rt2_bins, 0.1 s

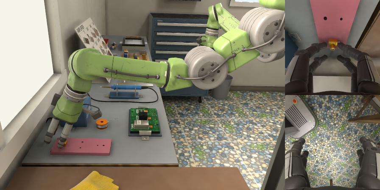R 321 -319 96, 10 3 -99, 85 -51 7, 126, tips 18 -74 147, 18 74 147, -18 74 147, -18 -74 147. L 625 446 35, 38 16 -91, -40 92 0, 25, tips 18 20 147, 18 -21 147, -18 -20 147, -18 20 147. Base. Camera 189 892 453, 32 -85 -42, -93 -37 4

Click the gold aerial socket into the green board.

0 128 128 128 128 128 128 0 128 128 128 128 128 128 128 128 128 128 128 128 128 128 128 128 128 128 222 128 126 128 128 130 128 128 130 128 128 127 128 128 128 128
